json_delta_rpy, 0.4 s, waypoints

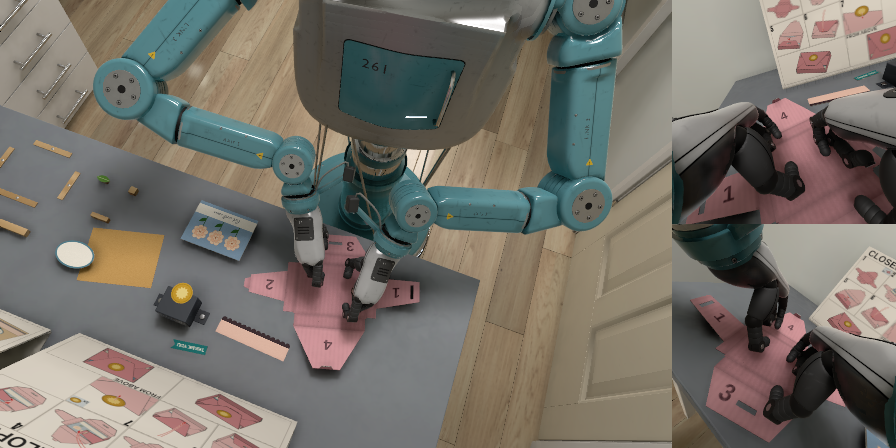R 415 -67 842, 2 26 -97, 99 11 6, 27, tips 16 17 107, 16 76 107, 6 44 74. L 465 -18 849, 5 -40 -91, -99 -13 0, 28, tips 17 -17 106, 16 -76 108, 6 -44 74. Base. Camera 718 -29 1733, -40 -3 -92, -19 98 5

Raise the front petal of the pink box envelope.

{"right": {"position": {"x": -42.6, "y": -13.2, "z": -6.7}, "rotation": {"roll": -11.6, "pitch": -3.5, "yaw": 0.0}, "thumb": {"thumb_x": 0.2, "thumb_y": -0.1, "thumb_z": 0.0}, "index": {"index_x": 0.0, "index_y": 0.5, "index_z": 0.7}, "middle": {"middle_x": 0.0, "middle_y": 0.0, "middle_z": 0.1}}, "left": {"position": {"x": 2.5, "y": -8.4, "z": -35.3}, "rotation": {"roll": -5.9, "pitch": -1.1, "yaw": 0.1}, "thumb": {"thumb_x": -0.4, "thumb_y": -0.1, "thumb_z": 0.3}, "index": {"index_x": -0.2, "index_y": 0.2, "index_z": 0.0}, "middle": {"middle_x": -0.7, "middle_y": 0.4, "middle_z": 0.3}}, "base": {"forward": 0.0, "left": -0.1, "turn_left": 0.0}}
